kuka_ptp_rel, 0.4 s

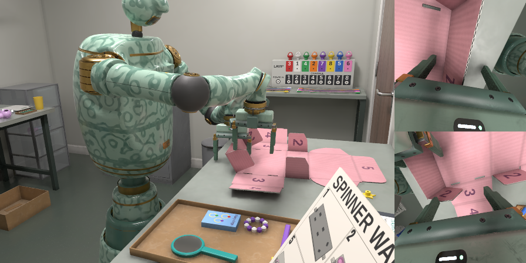R joints 91 20 -90 92 120 -107 16, 474 -51 96, -3 1 -100, 100 0 -3, 105. L joints 41 19 -50 115 97 -135 26, 382 48 16, 1 -21 -98, -100 -1 -1, 108. Torso joints 321. Base. Camera 634 -1063 451, -31 91 -28, 95 31 -4

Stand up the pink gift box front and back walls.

R: PTP_REL {A1 1.27, A2 -1.94, A3 1.26, A4 -6.02, A5 1.86, A6 -1.62, A7 -4.41}
R: GRIP(104.7)
L: PTP_REL {A1 1.35, A2 -2.42, A3 2.76, A4 -6.01, A5 -1.12, A6 0.06, A7 -3.66}
L: GRIP(47.4)
SET_base({forward 0.2, left 0.0, turn_left 0.01})
